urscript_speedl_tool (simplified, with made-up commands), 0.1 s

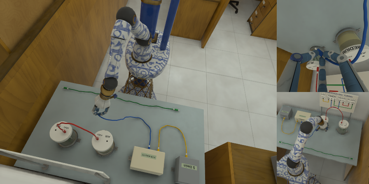R -180 915 401, -34 90 -27, 22 -20 -95, 11, tips 0 -21 146, 10 3 146, -9 3 146. Base. Camera 1102, 6 85 52, 100 -7 0

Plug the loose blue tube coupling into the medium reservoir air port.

speedl(in_tool([0.041, 0.121, -0.045, -0.40, 0.02, 0.59]), a=5)
rq_move(255)
set_thumb([0.000, 0.000, 0.000])
set_index([0.000, 0.000, 0.000])
set_middle([0.000, 0.000, 0.000])
set_base([0.000, 0.000, 0.00])
